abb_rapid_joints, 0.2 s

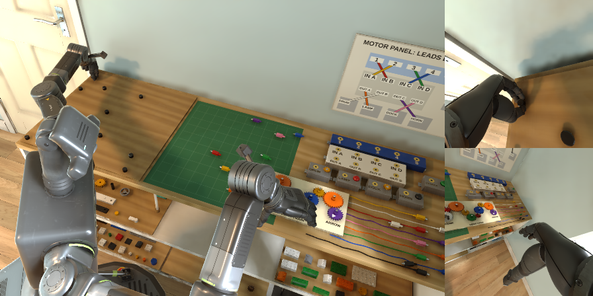R joints 122 41 -72 87 -101 97 -136, 563 -215 325, 0 0 -100, 100 0 0, 96, tips 15 -12 123, 21 106 124, 4 106 125, -13 107 122, -28 104 102. L joints 119 111 -98 43 69 -56 17, 99 924 23, 0 0 -100, -16 -99 0, 11, tips 15 -34 124, 24 -60 125, 6 -60 125, -10 -42 56, -22 -42 51. Torso joints 179. Base. Camera 267 -631 1058, 21 66 -72, 96 -27 4
T_ROB_R: MoveAbsJ [122.2,41.3,-72.4,87.3,-101.2,97.3,-136.2], vmax, fine, tool0;
T_ROB_R: g_MoveTo 96.0;
T_ROB_R: Set_thumb [14.9,-12.0,123.1];
T_ROB_R: Set_index [21.1,105.6,124.2];
T_ROB_R: Set_middle [3.9,106.3,125.3];
T_ROB_R: Set_ring [-12.6,106.7,121.6];
T_ROB_R: Set_little [-28.1,104.4,102.2];
T_ROB_L: MoveAbsJ [118.6,110.7,-98.4,43.4,68.6,-55.7,17.0], vmax, fine, tool0;
T_ROB_L: g_MoveTo 11.1;
T_ROB_L: Set_thumb [15.1,-33.9,123.8];
T_ROB_L: Set_index [23.6,-59.8,124.7];
T_ROB_L: Set_middle [6.4,-60.3,125.0];
T_ROB_L: Set_ring [-10.5,-42.5,56.0];
T_ROB_L: Set_little [-22.2,-42.1,50.8];
Set_torso [178.5];
Set_base [0.0,0.0,0.0];

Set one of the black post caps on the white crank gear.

T_ROB_L: MoveAbsJ [117.3,110.9,-95.9,44.2,67.9,-57.0,17.1], vmax, fine, tool0;
T_ROB_L: g_MoveTo 0.0;
T_ROB_L: Set_thumb [15.5,-39.1,122.2];
T_ROB_L: Set_index [23.0,-57.5,124.0];
T_ROB_L: Set_middle [6.3,-56.5,123.7];
T_ROB_L: Set_ring [-10.3,-42.4,56.2];
T_ROB_L: Set_little [-21.6,-41.8,50.9];
